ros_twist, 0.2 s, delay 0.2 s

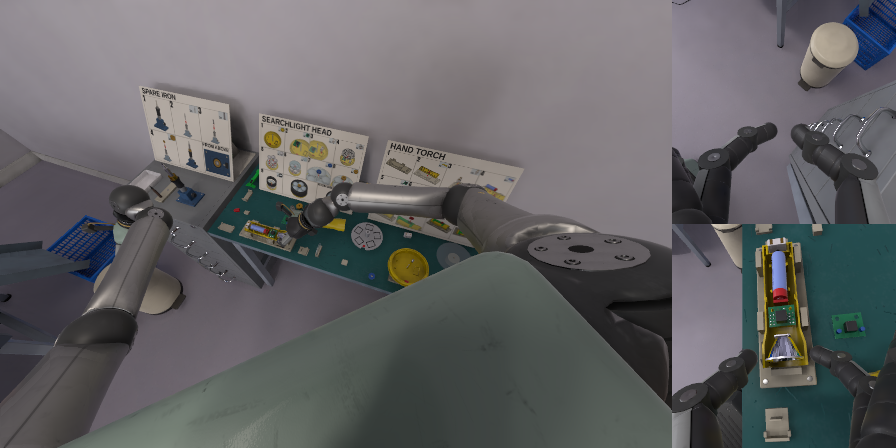R 554 -19 67, 40 48 -78, 74 -68 -4, 48, tips 0 -34 145, 23 98 133, 0 32 146, -23 102 129. L 658 435 106, 4 54 -84, 100 -7 0, 12, tips 0 16 145, 23 -102 129, 0 -14 146, -23 -101 131. Base. Head -23 57. Camera 119 -27 748, 49 -21 -84, -39 -92 0

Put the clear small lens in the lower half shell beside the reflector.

right_twist: {linear: {x: -0.032, y: -0.036, z: 0.027}, angular: {x: 0.00, y: 0.00, z: 0.00}}
right_gripper: {position: 0.051}
right_thumb: {thumb_x: 0.000, thumb_y: -0.005, thumb_z: 0.000}
right_index: {index_x: 0.000, index_y: 0.000, index_z: 0.000}
right_middle: {middle_x: 0.000, middle_y: 0.012, middle_z: 0.005}
right_ring: {ring_x: 0.000, ring_y: 0.000, ring_z: 0.000}
left_twist: {linear: {x: 0.000, y: 0.000, z: 0.000}, angular: {x: 0.00, y: 0.00, z: 0.00}}
left_gripper: {position: 0.012}
left_thumb: {thumb_x: 0.000, thumb_y: 0.000, thumb_z: 0.000}
left_index: {index_x: 0.000, index_y: 0.000, index_z: 0.000}
left_middle: {middle_x: 0.000, middle_y: 0.000, middle_z: 0.000}
left_ring: {ring_x: 0.000, ring_y: 0.000, ring_z: 0.000}
cmd_vel: {linear: {x: 0.000, y: 0.000}, angular: {z: 0.00}}
head: {pan: 0.00, tilt: 0.00}
